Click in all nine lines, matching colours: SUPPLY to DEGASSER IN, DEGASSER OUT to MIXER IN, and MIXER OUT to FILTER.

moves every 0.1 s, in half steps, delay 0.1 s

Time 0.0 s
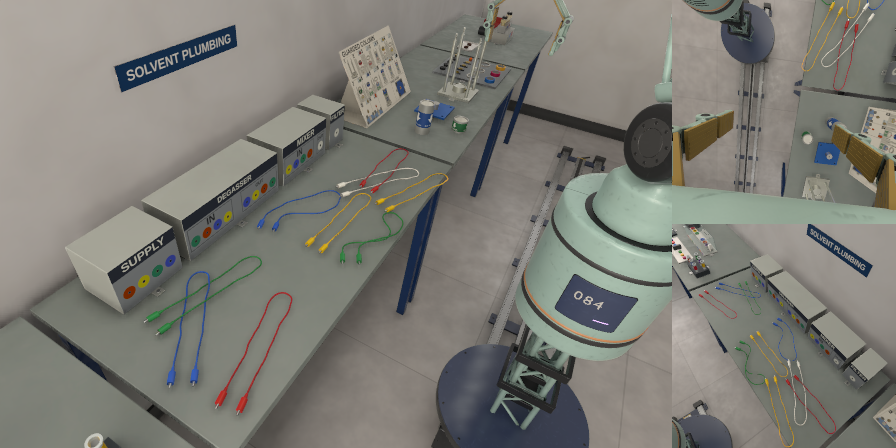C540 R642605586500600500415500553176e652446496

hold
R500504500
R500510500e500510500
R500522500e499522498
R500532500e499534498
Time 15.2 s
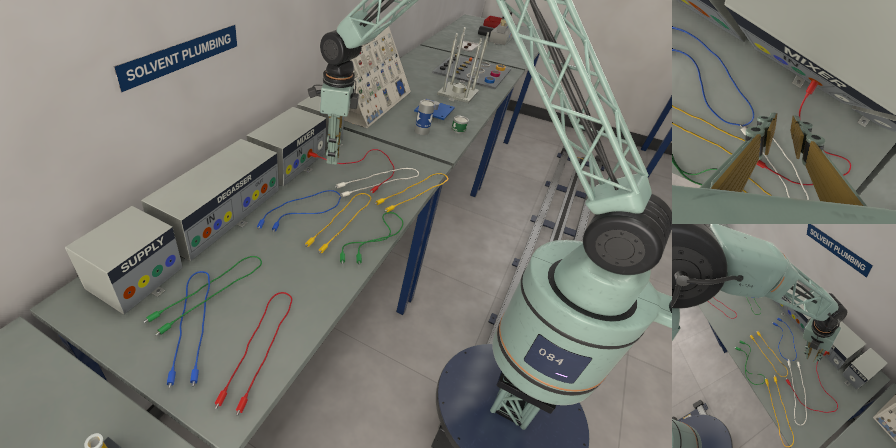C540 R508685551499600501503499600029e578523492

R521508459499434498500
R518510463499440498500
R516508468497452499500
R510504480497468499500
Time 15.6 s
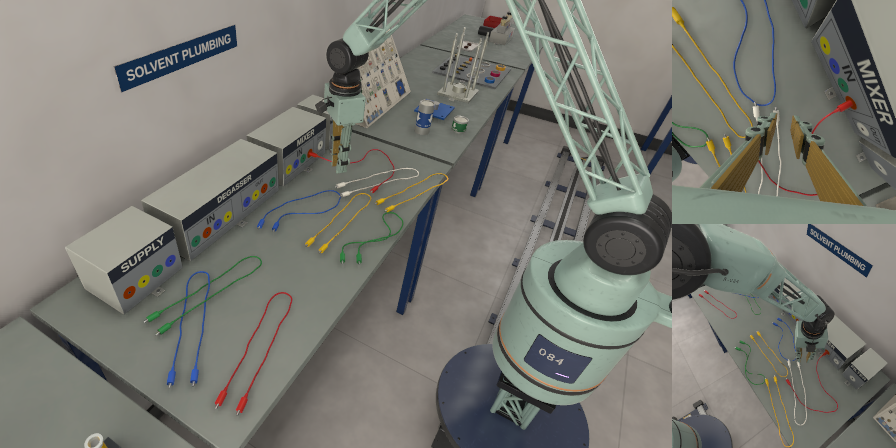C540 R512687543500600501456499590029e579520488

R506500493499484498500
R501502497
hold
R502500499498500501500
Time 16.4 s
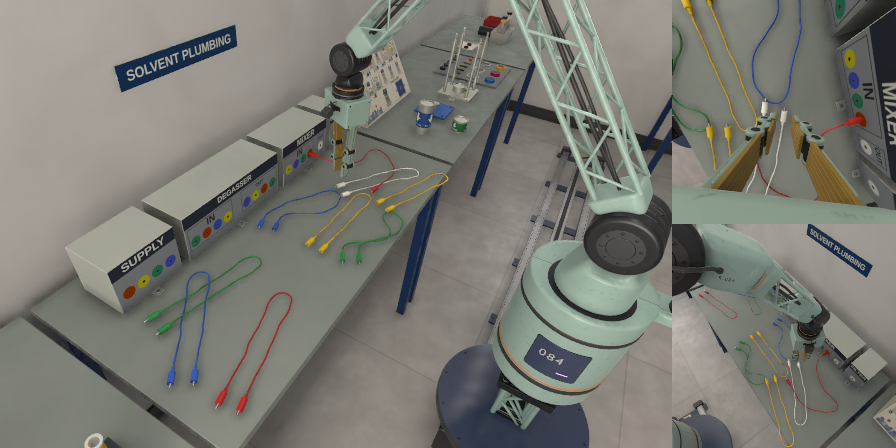C540 R514687541500600500446500584029e579520488

R506520504
R510536507
R512544507
R507546506
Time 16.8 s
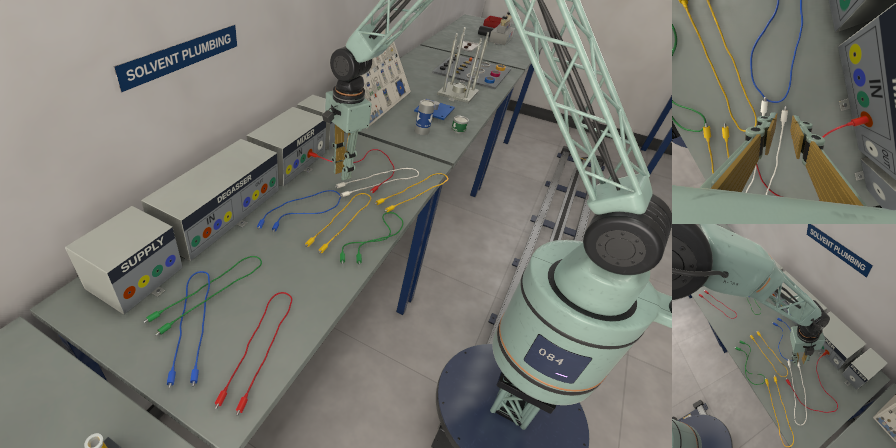C540 R515693542500600500446500584029e577523492

R504540503
R503526501
R502514499
hold
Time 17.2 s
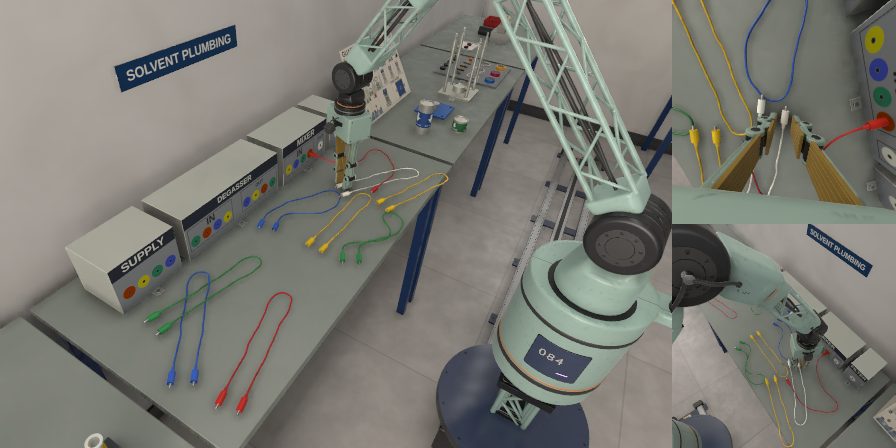C540 R516701542500600500446500584029e575526494

R500502500
hold
R500500500500500500471
hold
hold
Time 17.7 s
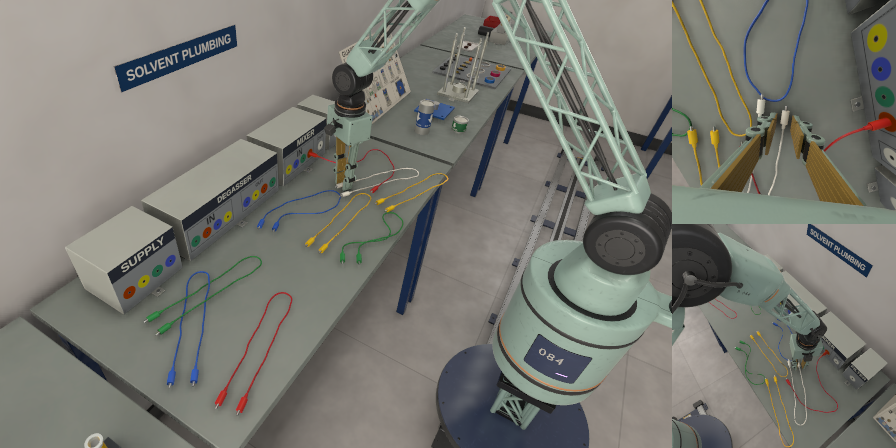C540 R516701542500600500446500584029e575526494

hold
hold
hold
hold
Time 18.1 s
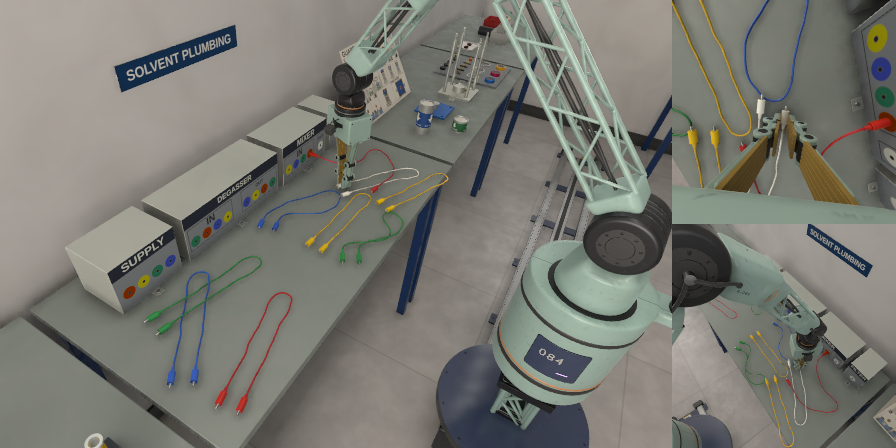C540 R516701542500600500446500584012e575526494

hold
R500492500
R500482500
R500460500
R500442504500502500500
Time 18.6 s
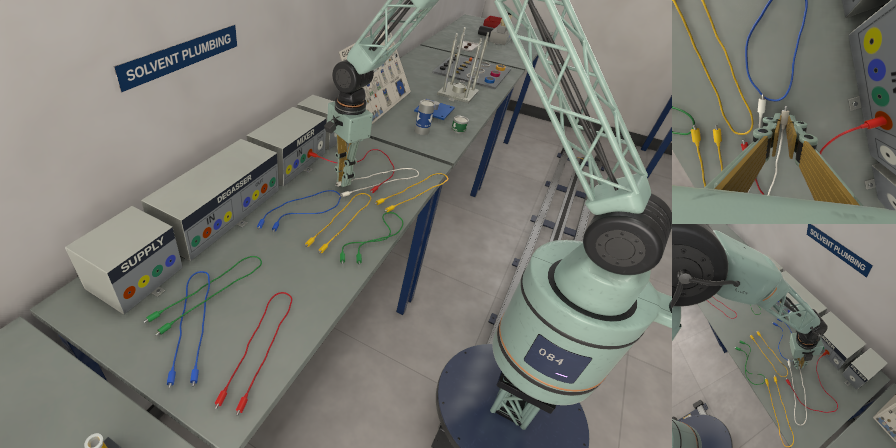C540 R516697542499600500446500584012e577523492

R502432514499510498500
R506440532499520498500
R509458562499534498500
R514478586500548500500
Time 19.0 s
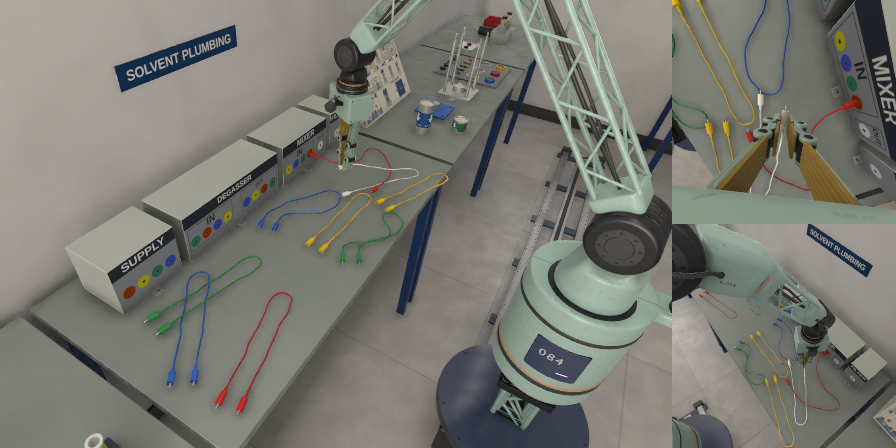C540 R518683549500600500460500592012e583519492

R516496601500558500500
R520498608502562499500
R520502610502562499500
R520502610504562500500
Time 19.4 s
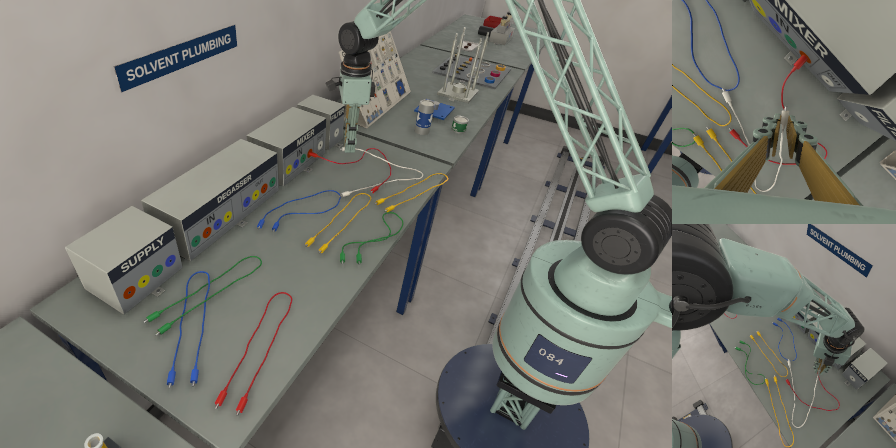C540 R521683572500600498505502600012e585526505

R519502606504560500500
R516502601504558500500
R507512585504546500500
R495518564504530500500
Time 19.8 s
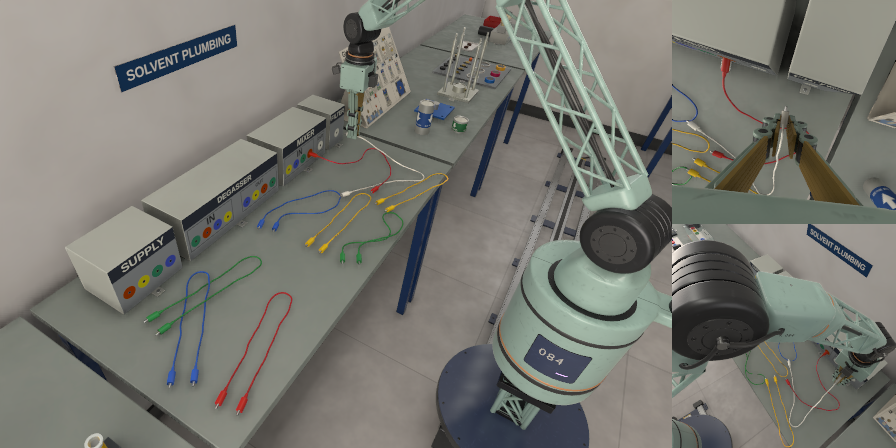C540 R525683594500600498546502589012e586535517

R481528544504516500500
R473534528504506500500
R476526515
R486516507
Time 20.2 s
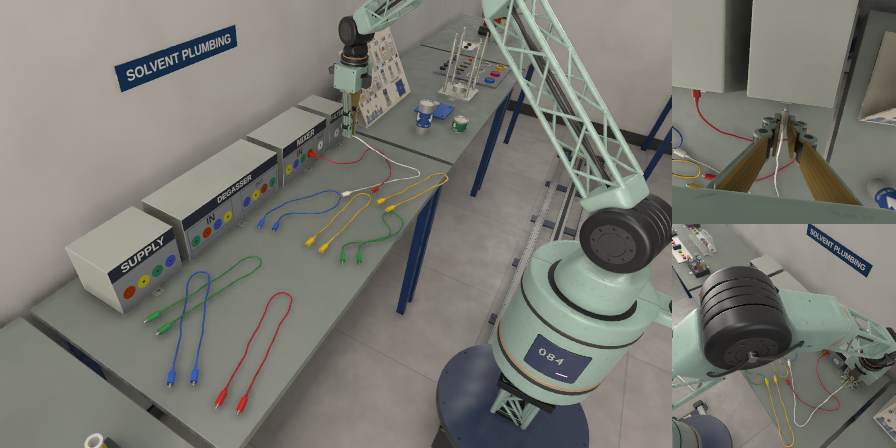C540 R520689601501600499553500585012e582543523

R492504502
R496504500
hold
hold
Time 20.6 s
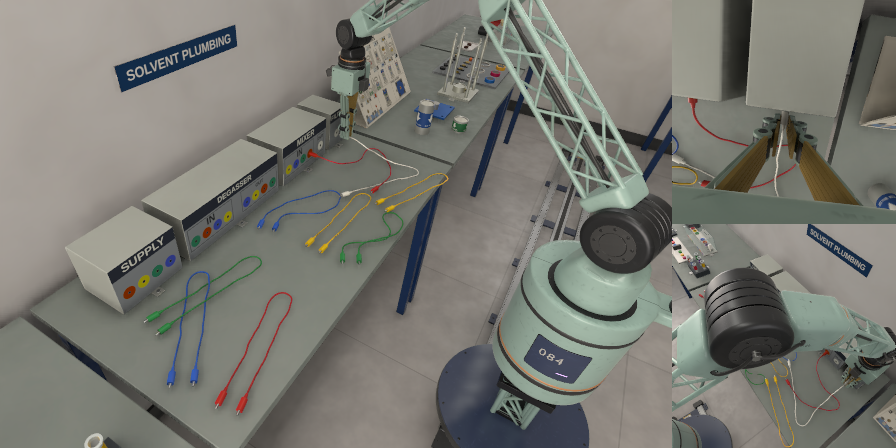C540 R519690601500600500552500585012e581543523

hold
R498500505
R494500507
R493500508
R490500507
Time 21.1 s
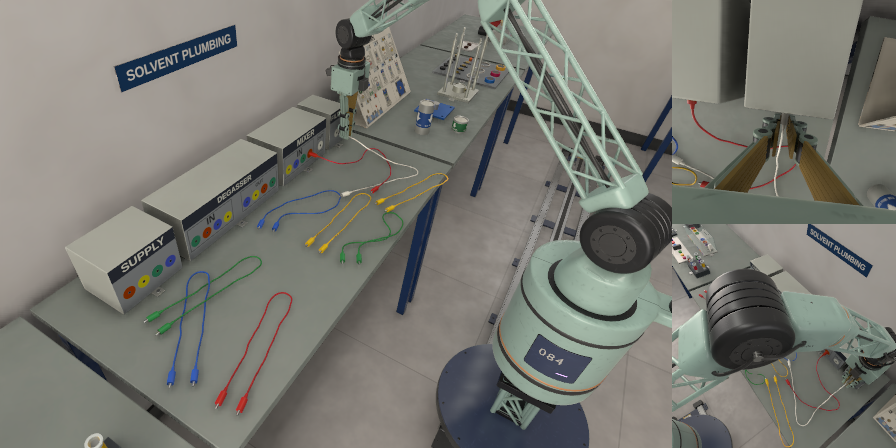C540 R518690602500600500552500585012e581544523

R488500508
R485500509
R483500510
R483500510
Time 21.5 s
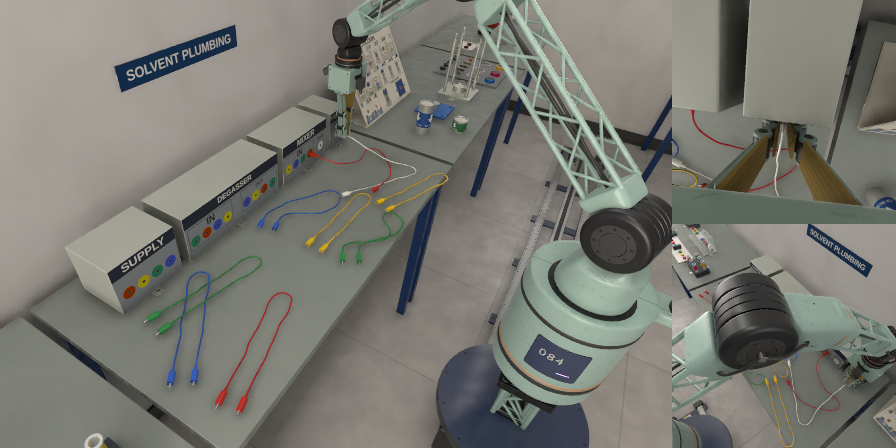C540 R516690604501600499552500585012e579547525

R486500509
hold
hold
R497500504
R502500499
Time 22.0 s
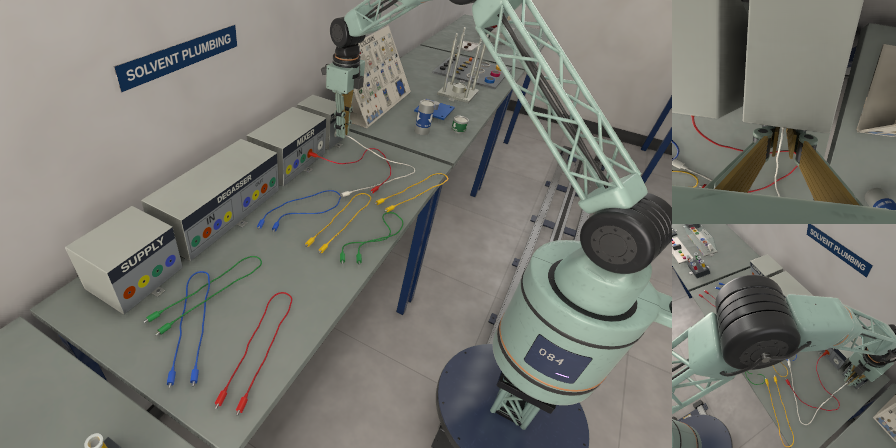C540 R516690604501600499552500585012e579547525

R504500498
hold
hold
R502498499499500498517
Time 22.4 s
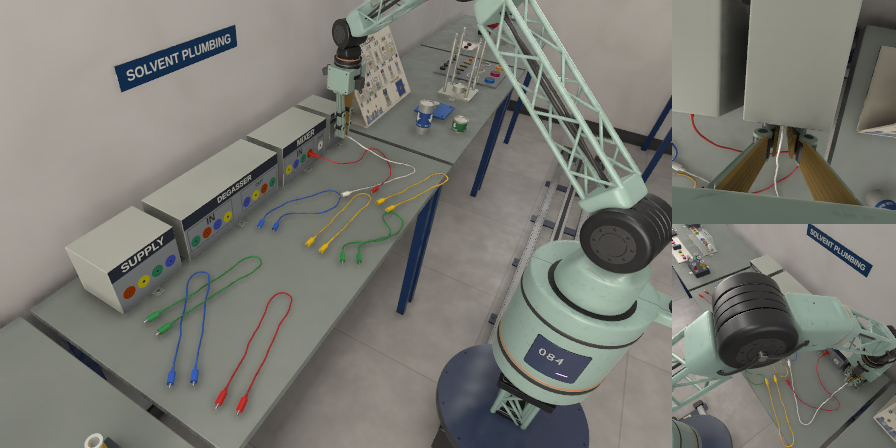C540 R516690604500600501552500585012e579546524

hold
hold
hold
hold
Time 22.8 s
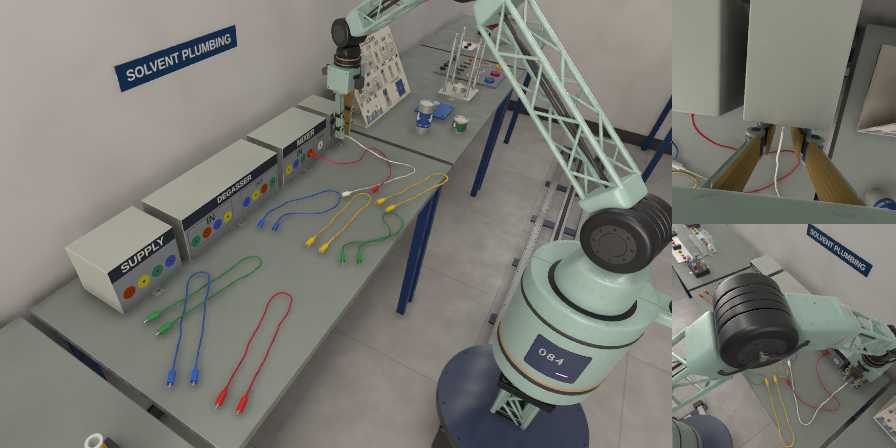C540 R516690604500600500552499585029e579546524

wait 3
R505498496
R512492492
R524480484
R535474475498498501500
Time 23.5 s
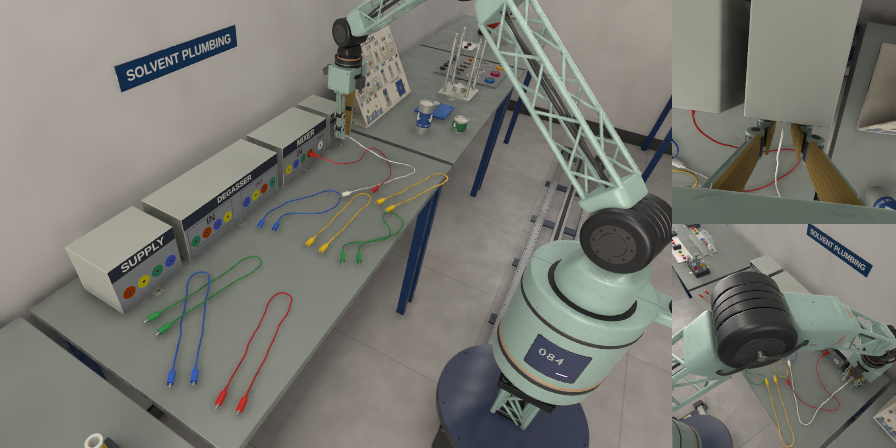C540 R518689603500600501552499585029e581543522

R537472461498492501500
R530476446500486500500
R514488425499474498500
R498498410499462498500
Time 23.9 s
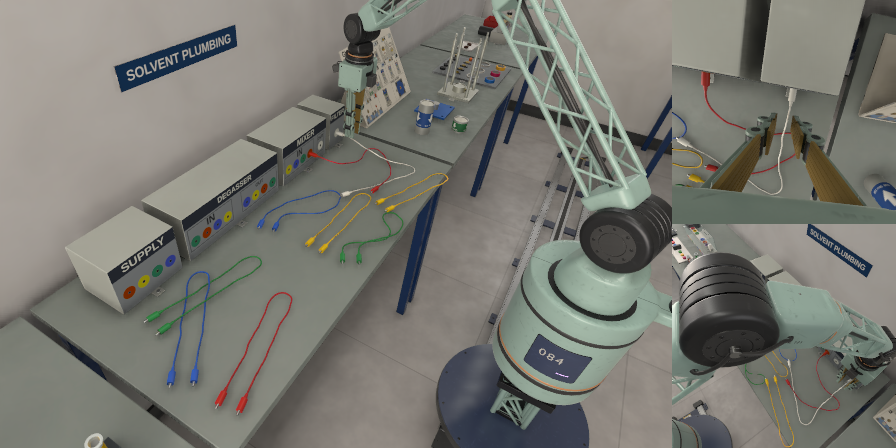C540 R525684593499600501545500589029e587532514

R487506402498456496500
R486504399498454496500
R486508399497452499500
R487506396497452499500
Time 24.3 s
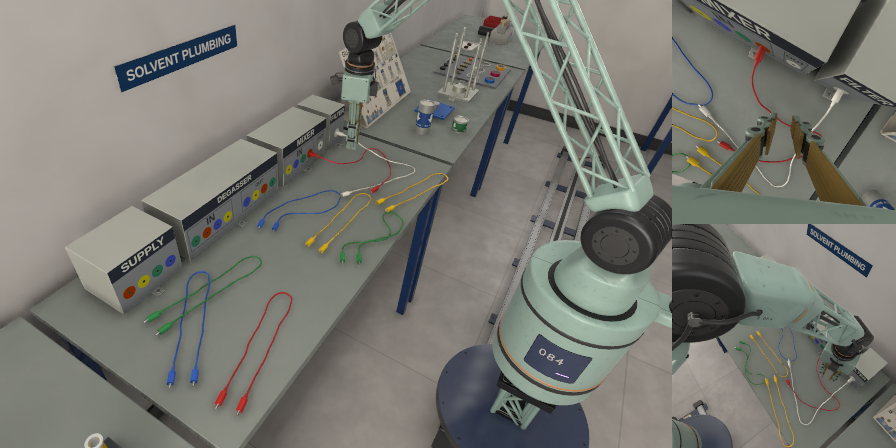C540 R522685571500600502512498599029e585524502

R486506399497452499500
R486508399496452497500
R487506398495454498500
R486506400496456500500
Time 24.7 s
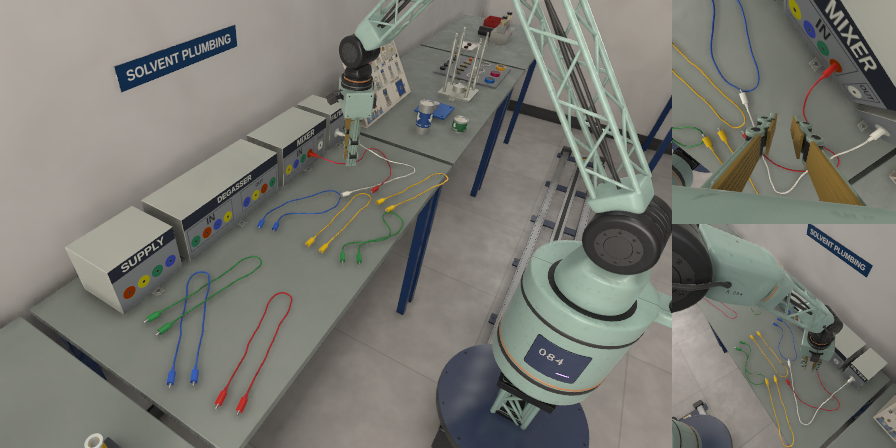C540 R520686548500600502476498597029e583518490

R488506413496460500500
R489504430496466500500
R495504456496478500500
R497502479497490499500
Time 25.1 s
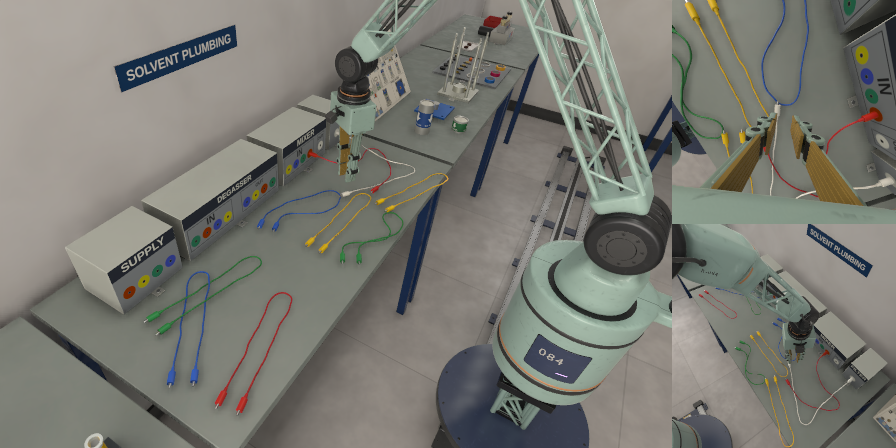C540 R517687531500600501449499586029e581515482

R499502494
R498500496
hold
R500502500498500501500
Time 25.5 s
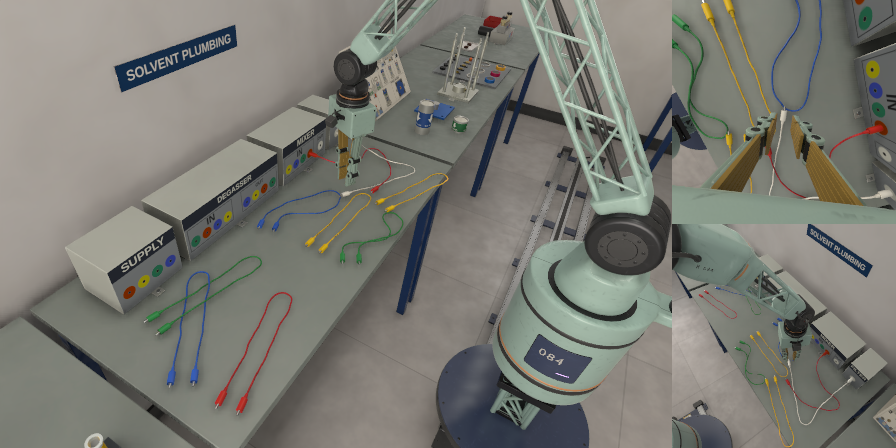C540 R517687529500600501447500585029e581515481

R500500500
hold
R500502500
R503508501
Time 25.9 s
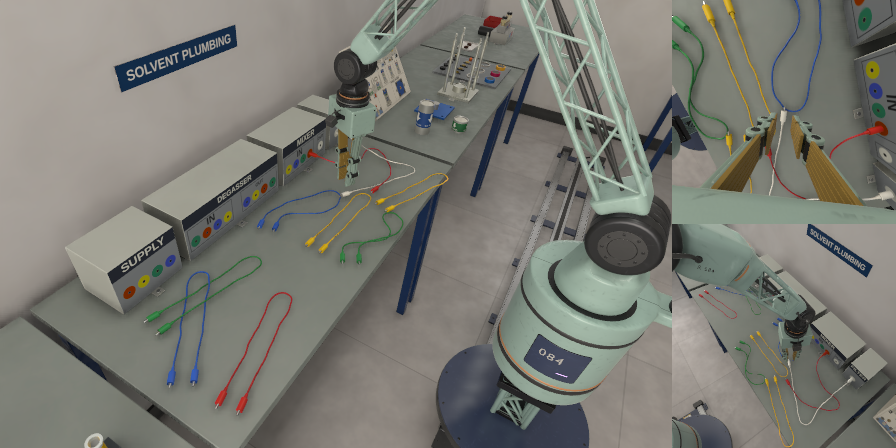C540 R517687529500600500447500585029e581516482

R506518504
R509532505
R511542506
R509542505
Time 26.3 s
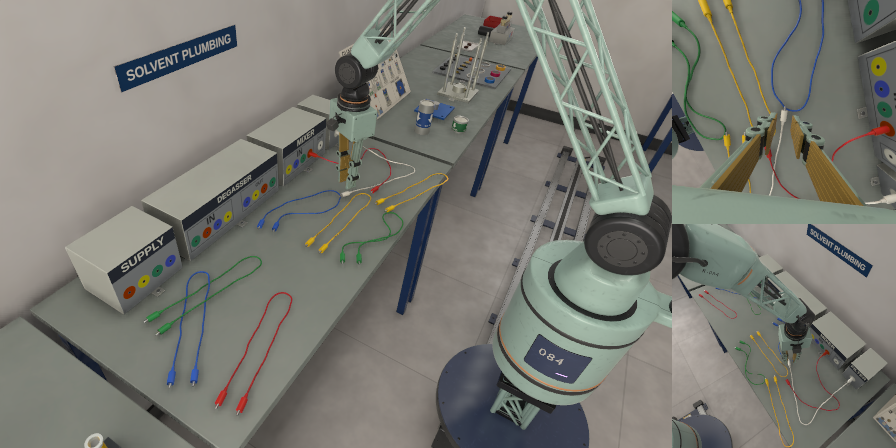C540 R518693529500600500447500585029e579518485

R506538504
R503526501
R500512500
hold
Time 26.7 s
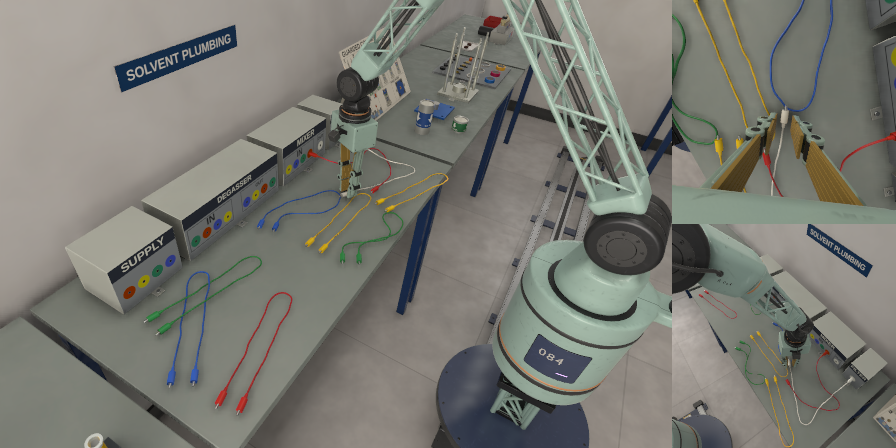C540 R520700530500600500447500585029e576521487

R500502500
hold
R500500500500500500471
hold
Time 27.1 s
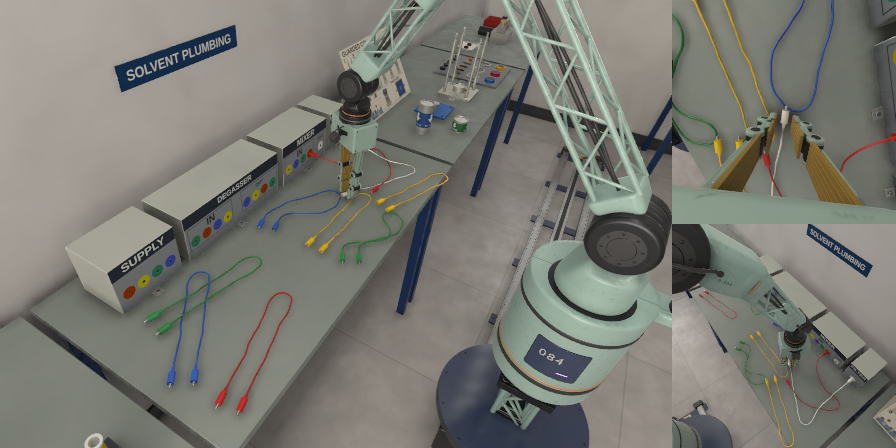C540 R520700530500600500447500585029e576521487

hold
hold
hold
hold
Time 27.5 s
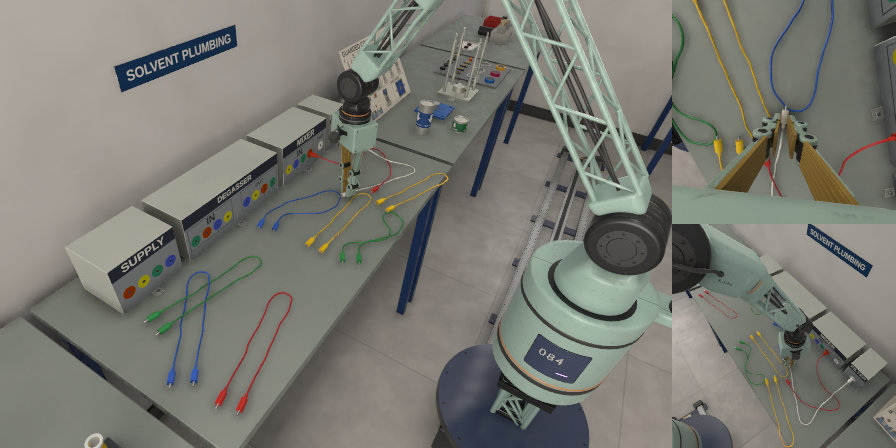C540 R519700530500600500447500585012e576521487

hold
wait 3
R500494500
R500484500
R500464500
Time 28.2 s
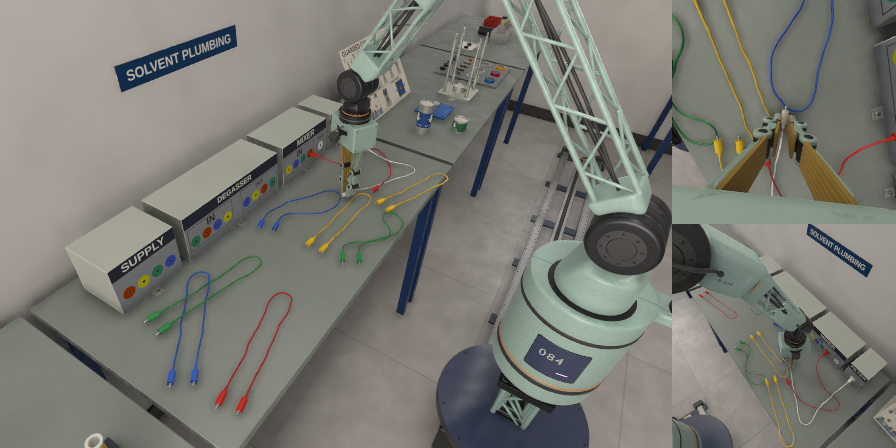C540 R519699530500600500447500585012e577520487

R501448502500502500500
R500438509500508500500
R495440522499516498500
R490456544499532498500
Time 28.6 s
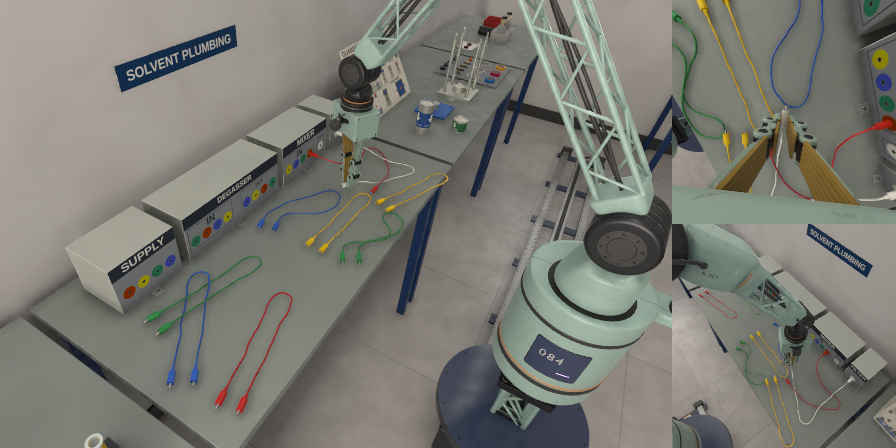C540 R519688532499600501451499587012e583515483

R487478566499548498500
R484492583500558500500
R482498590501562502500
R483502592503564501500
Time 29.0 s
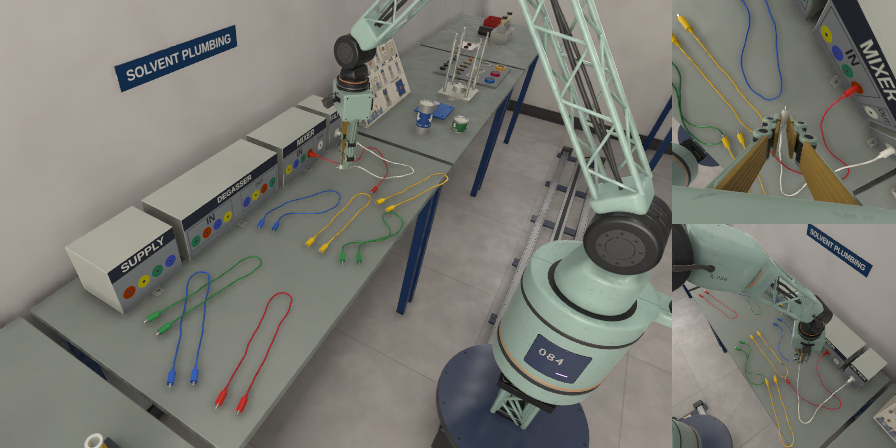C540 R516682547501600499487501599012e582520492

R483504592503566501500
R483502587503564501500
R485502582504558500500
R482510566504544500500
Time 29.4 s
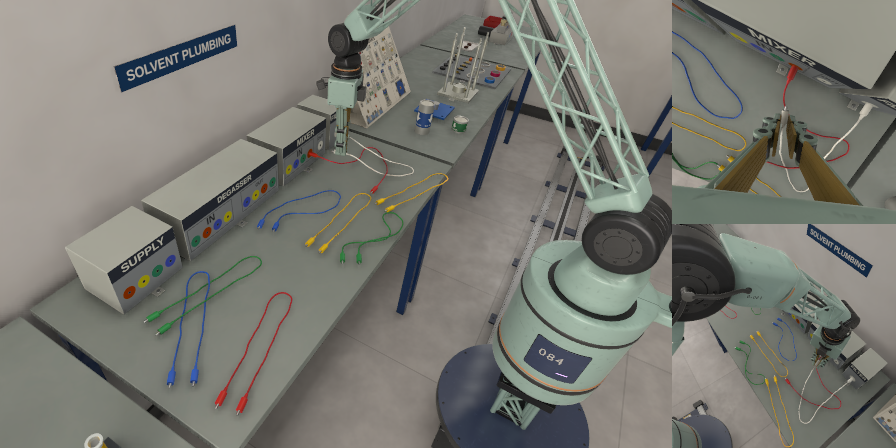C540 R513683566501600498535502594012e580528503

R475518551504528500500
R472526535504514500500
R471528523
R477522513504500503500
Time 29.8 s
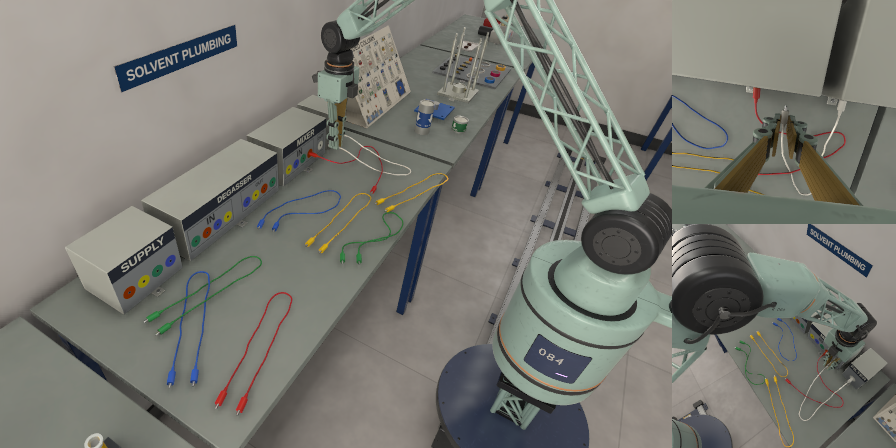C540 R508687576501600499553500585012e574536509

R487512506
R495504503
R496502502
hold
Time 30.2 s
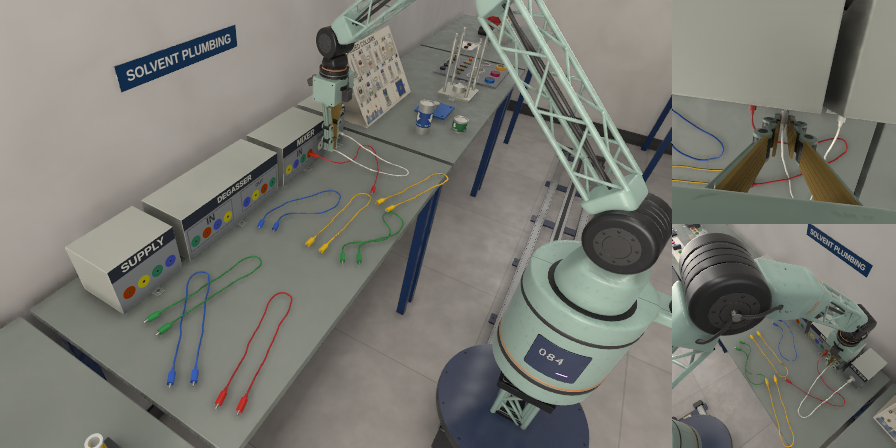C540 R505689578500600500553500585012e573537509

R500502500
hold
R500500500
hold
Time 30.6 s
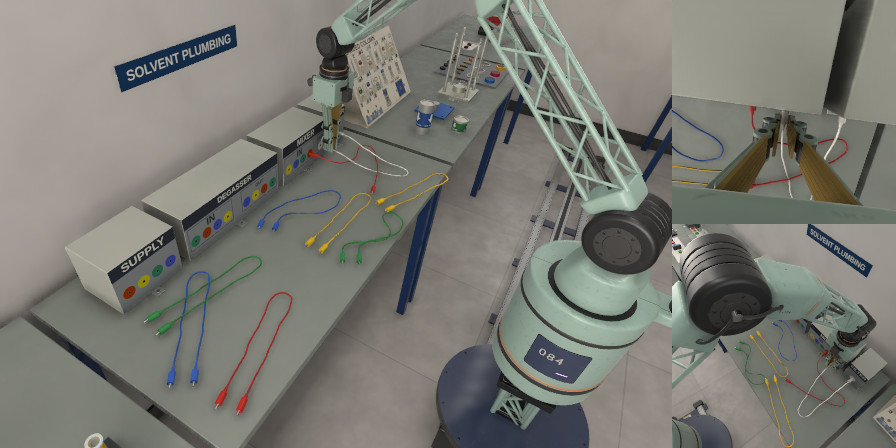C540 R505690578500600500552500585012e573537509

hold
R497500504
R494498507
R492500506
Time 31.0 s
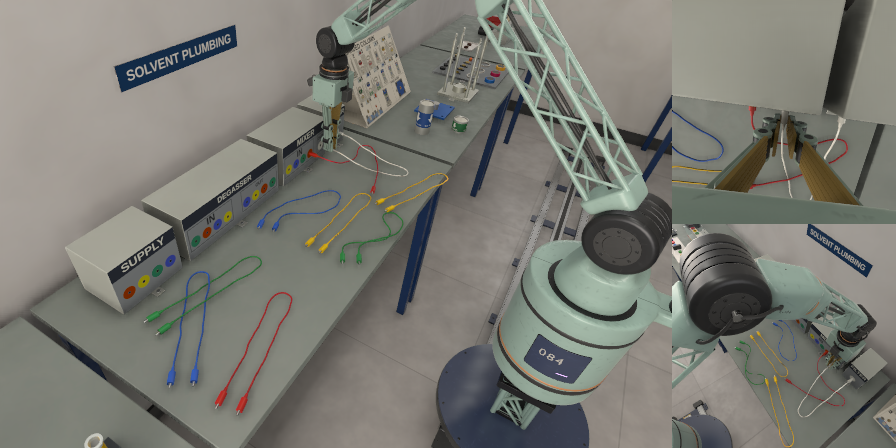C540 R504689578500600500552500585012e573538510

R491500504
R488500508
R485500509
R481500511
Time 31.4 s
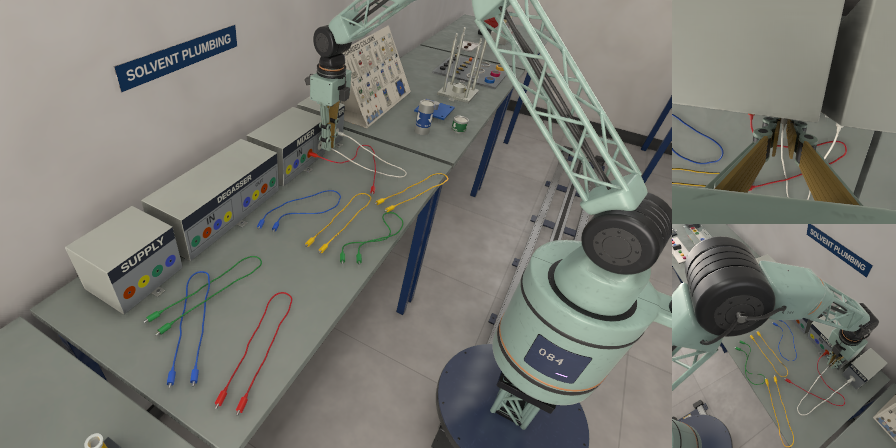C540 R503689580501600499552500585012e571540511

R483500510
hold
hold
R496500502
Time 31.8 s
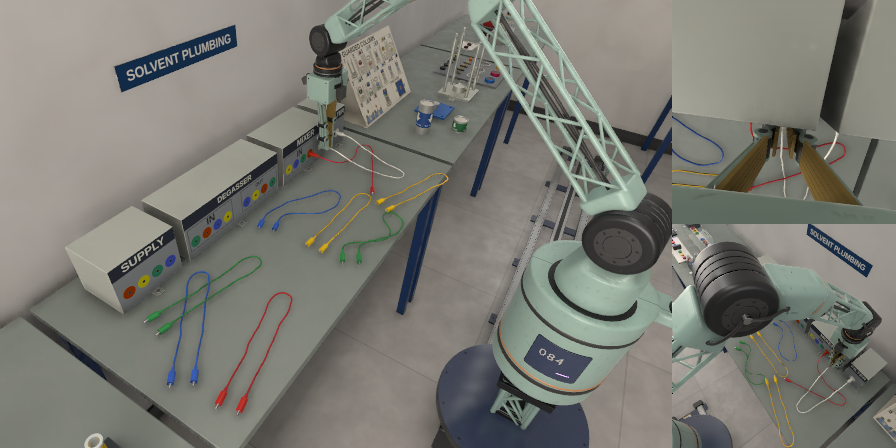C540 R501689581502600499553500585012e571541511

R502500499
hold
hold
R502498499497500499518
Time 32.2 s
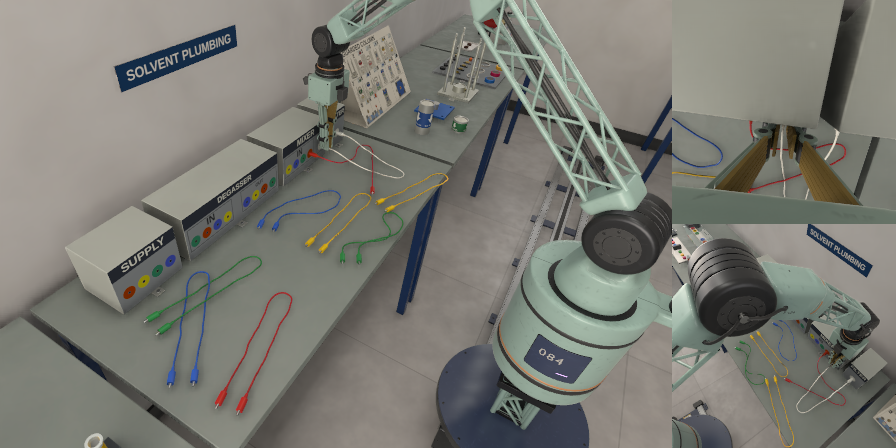C540 R501689581500600501553500585012e572540511

hold
hold
hold
hold
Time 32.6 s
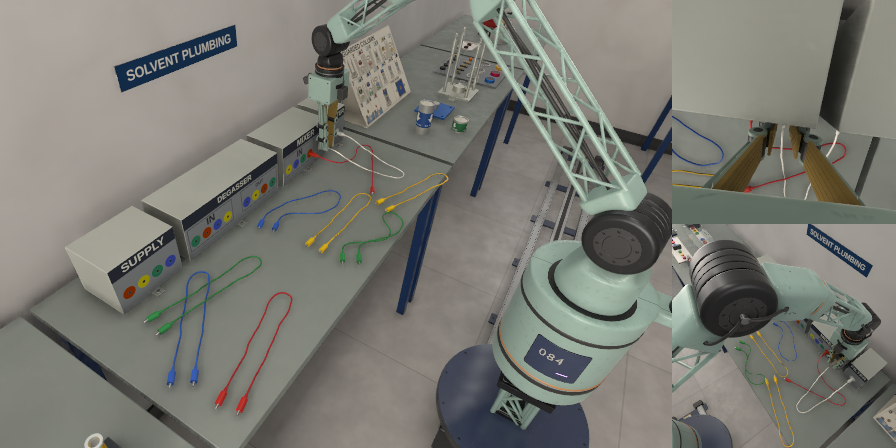C540 R501689580500600500553500585030e572540511

hold
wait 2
R503498496
R510494493
R525484484
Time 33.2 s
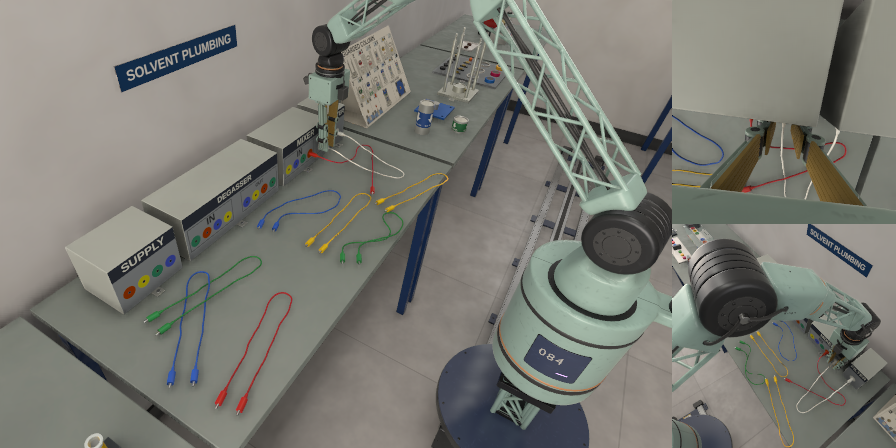C540 R502689580500600500553500585030e572539510

R536476474500498500500
R531470461501490502500
R516476449500482500500
R489486434499468498500
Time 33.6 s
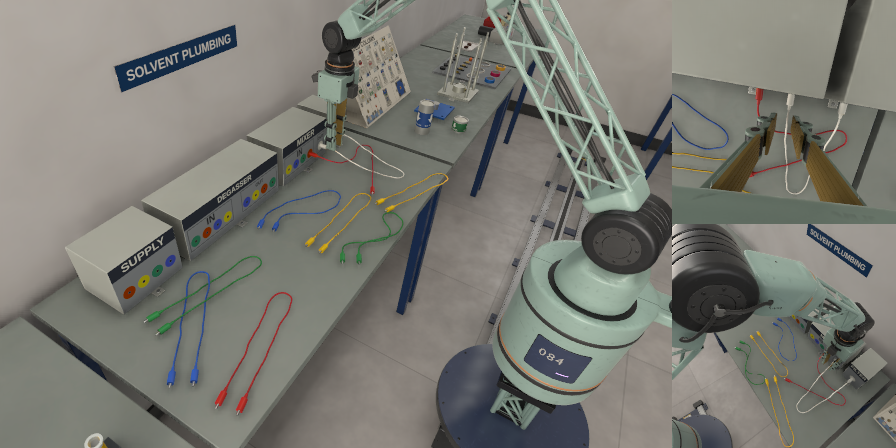C540 R509683571499600500546500589030e578530504

R462494423498456496500
R449500415498448496500
R446500413499446498500
R445500411500444500500
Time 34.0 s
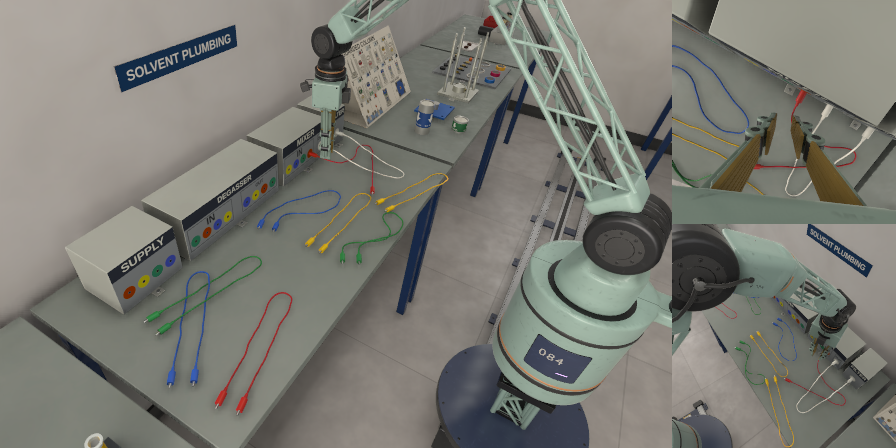C540 R499683553500600501510499599030e572527494

R445500411498444501500
R445500411498446501500
R446500413498446501500
R446500413496444500500
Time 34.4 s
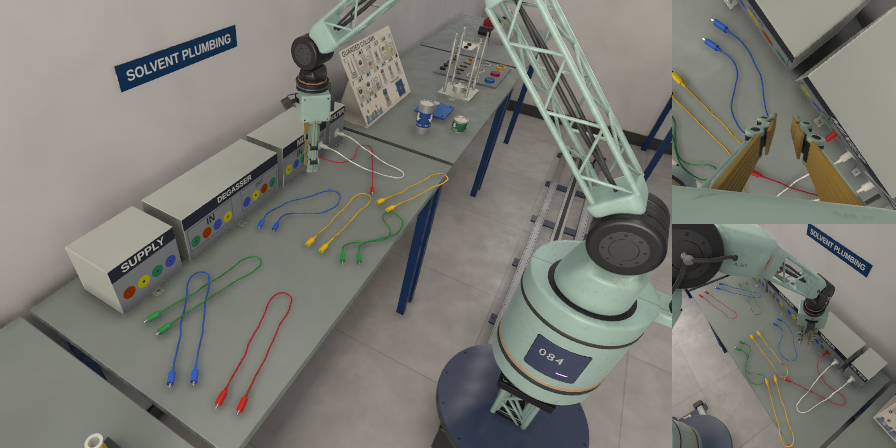C540 R487683534500600502468499595030e566526483

R446500413496444500500
R446500413498446501500
R445500411498446501500
R443500412496446502500
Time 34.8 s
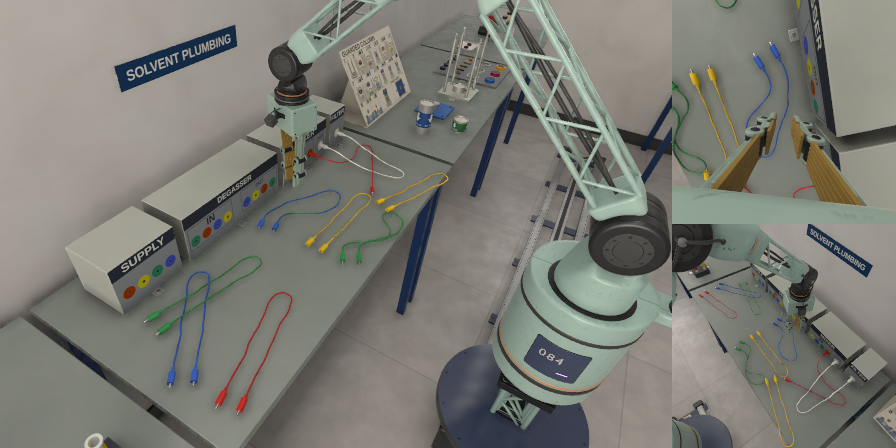C540 R475683514501600501431500572030e559527472

R444500414496446502500
R449500414496446502500
R449502415498450501500
R455504433499458503500
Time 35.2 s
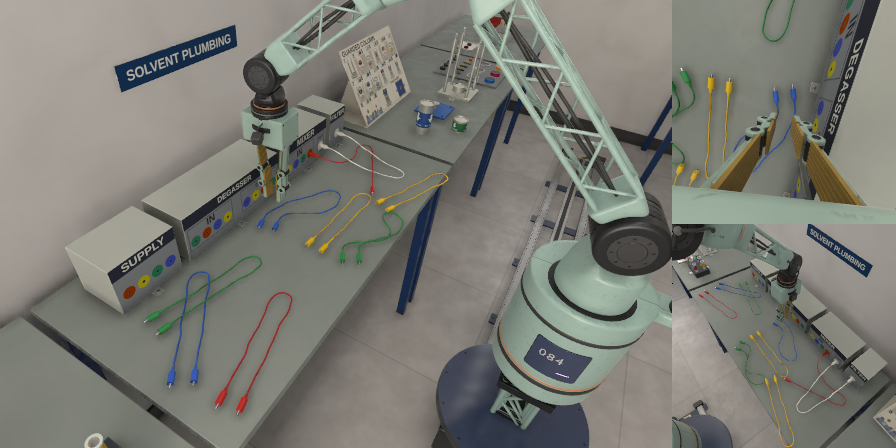C540 R463683495501600501408501538030e552530462

R465506450497468504500
R476514476496482502500
R480522496
R489520505
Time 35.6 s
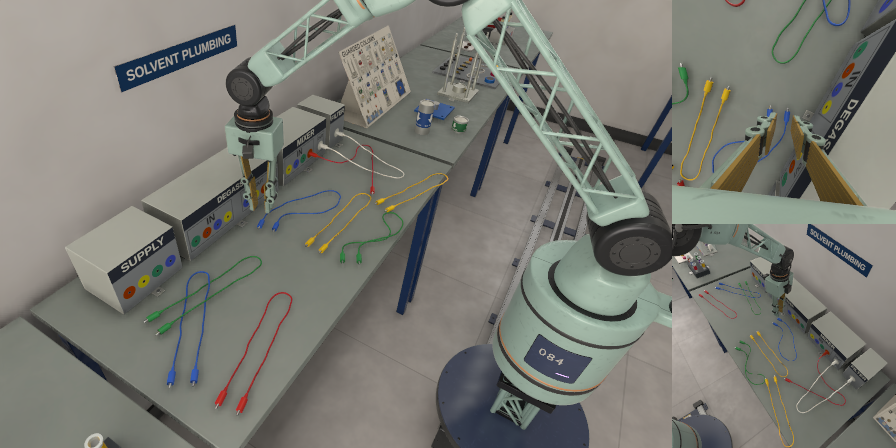C540 R456686488501600501403501523030e548533459

R495512504499500503500
hold
R498502501
hold
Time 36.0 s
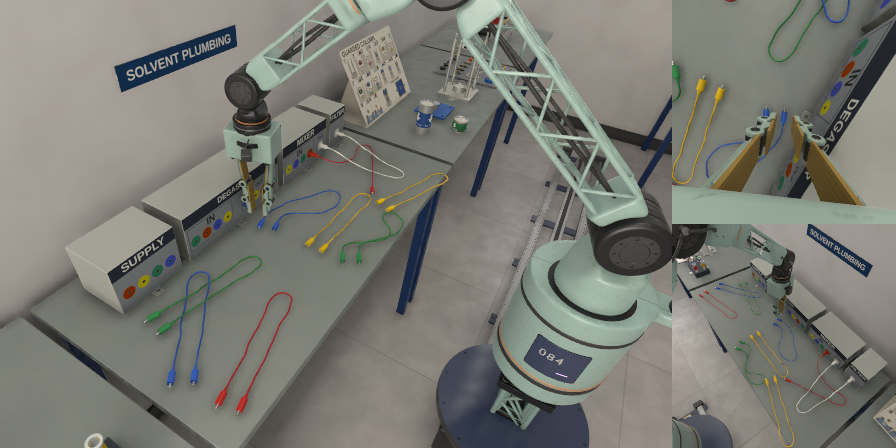C540 R456687489500600500403500523030e547534459

hold
hold
R502508504499500503490
R503520507
R504534514501498506500
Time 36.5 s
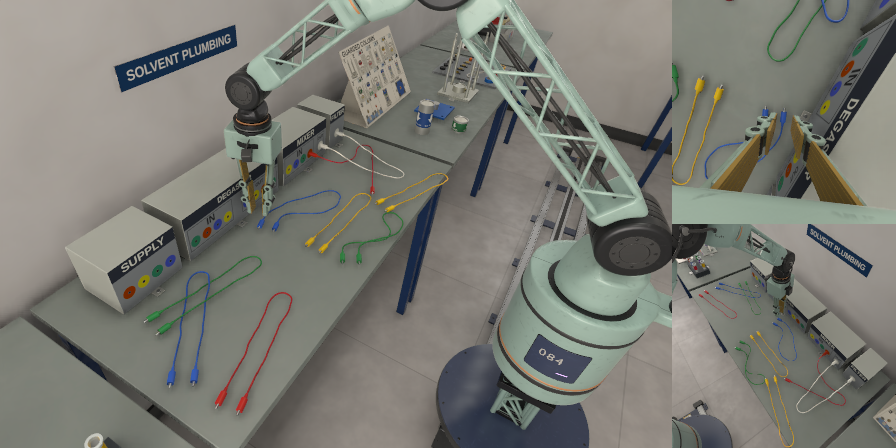C540 R456689489499600500403499523030e547534460

R503544516502498508500
R504546514503500507500
R503542507503500505500
R501526502
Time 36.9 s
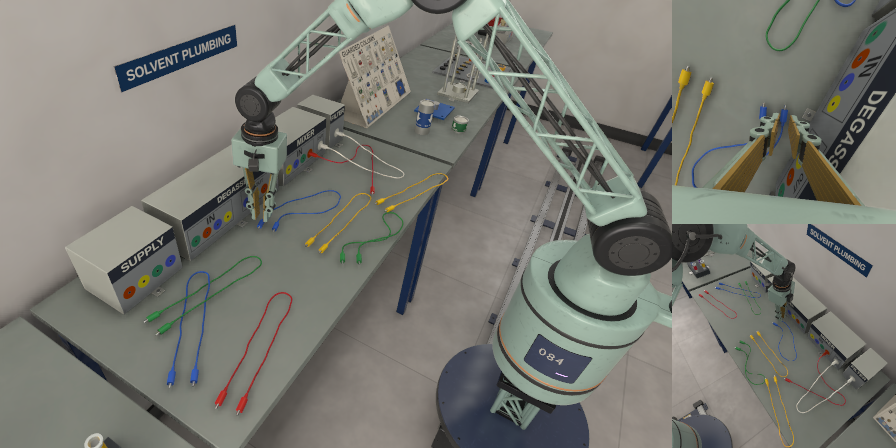C540 R456698492495600501403495522020e545537463

R501512502
R500504500
hold
hold
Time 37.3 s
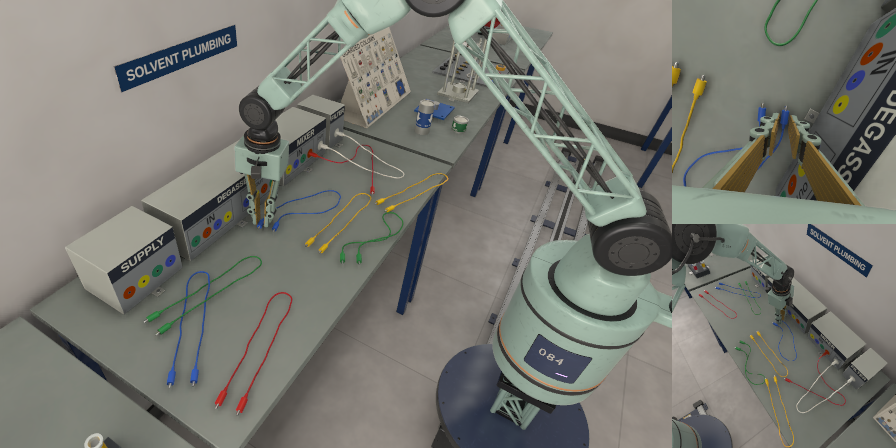C540 R457701492494600501403494522020e545537463

R500500500500500500480
hold
hold
hold
hold
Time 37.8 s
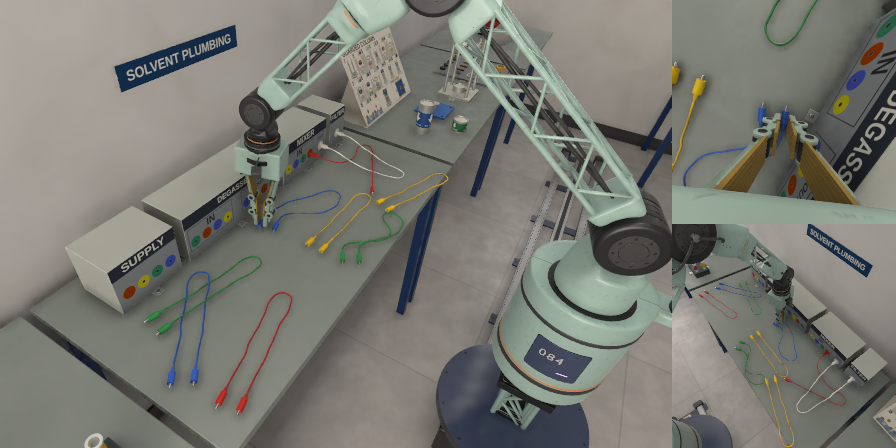C540 R457701492494600501403494522013e545537463

hold
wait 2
R502492499
R504482498
R507464497
